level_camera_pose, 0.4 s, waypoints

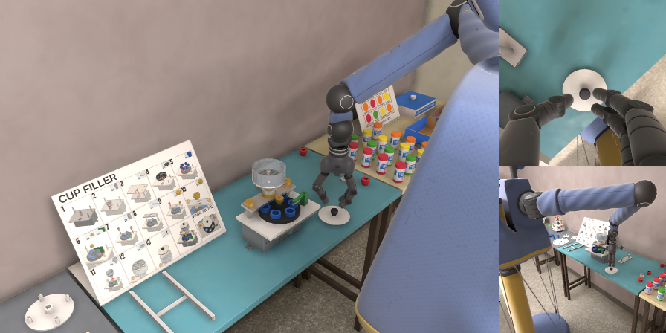R 273 888 1248, 1 100 -1, 99 -1 -13, 32, tips 0 -28 176, 15 27 178, -15 26 178. Base. Camera 961, -1 52 86, 100 1 0
R568722562501600499599499487032t500500500i500500500m500500500 B500500500

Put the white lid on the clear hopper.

R569730561501600500599499487018t500506499i500494498m500495499
